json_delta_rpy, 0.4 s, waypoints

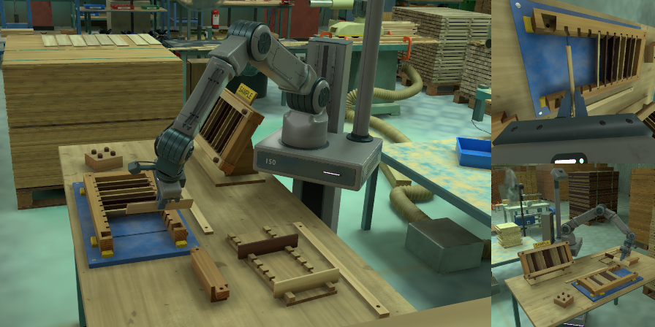R 583 -208 128, -31 -39 -87, -60 -63 50, 6. Base. Camera 1730 534 754, -86 -38 -35, -42 91 4

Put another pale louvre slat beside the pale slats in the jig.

{"arm": {"position": {"x": -11.0, "y": -77.2, "z": -15.6}, "rotation": {"roll": -4.0, "pitch": 2.9, "yaw": -0.6}, "grip": 0.00}}
